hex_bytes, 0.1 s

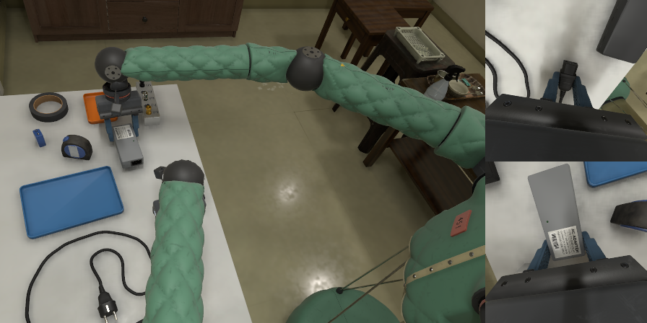R -178 837 698, 10 97 -24, -91 0 -41, 58. L 1 842 426, -1 100 1, 91 0 41, 26. Camera 872, 15 78 61, 98 -19 0

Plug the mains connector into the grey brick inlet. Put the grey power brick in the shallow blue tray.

8467E675A80D81D83B91381C7DA74B870841828FFF
